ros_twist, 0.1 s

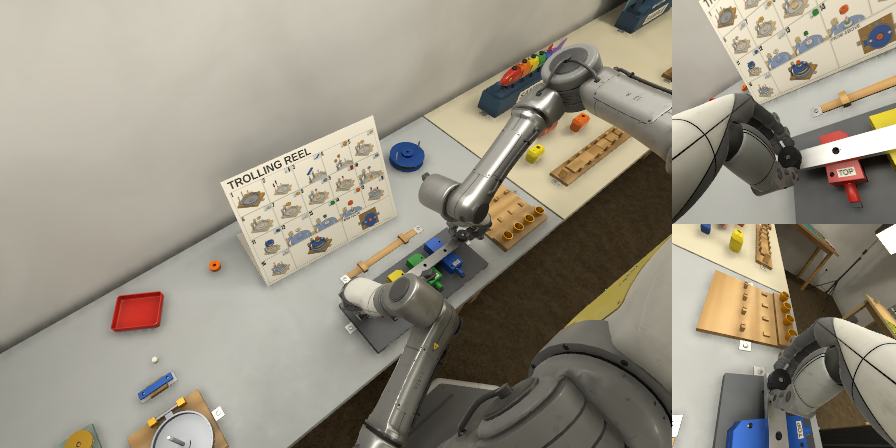R 435 -196 73, 0 0 -100, -46 -89 0, 24, tips 15 30 134, 26 70 135, 7 70 135, -11 44 68. L 435 141 74, 0 0 -100, -95 -30 0, 25, tips 15 -28 134, 26 -69 135, 7 -68 135, -11 -43 69. Base. Camera 157 421 952, 47 -35 -81, -60 -80 -1

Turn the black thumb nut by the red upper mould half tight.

right_twist: {linear: {x: 0.000, y: 0.000, z: 0.000}, angular: {x: 0.01, y: 0.01, z: -2.04}}
right_gripper: {position: 0.009}
right_thumb: {thumb_x: 0.000, thumb_y: 0.000, thumb_z: 0.000}
right_index: {index_x: 0.000, index_y: 0.000, index_z: 0.000}
right_middle: {middle_x: 0.000, middle_y: 0.000, middle_z: 0.000}
right_ring: {ring_x: 0.000, ring_y: 0.000, ring_z: 0.000}
left_twist: {linear: {x: 0.006, y: -0.002, z: -0.002}, angular: {x: 0.00, y: 0.00, z: -2.04}}
left_gripper: {position: 0.010}
left_thumb: {thumb_x: 0.000, thumb_y: 0.000, thumb_z: 0.000}
left_index: {index_x: 0.000, index_y: 0.000, index_z: 0.000}
left_middle: {middle_x: 0.000, middle_y: 0.000, middle_z: 0.000}
left_ring: {ring_x: 0.000, ring_y: -0.001, ring_z: -0.018}
cmd_vel: {linear: {x: 0.000, y: 0.000}, angular: {z: 0.00}}
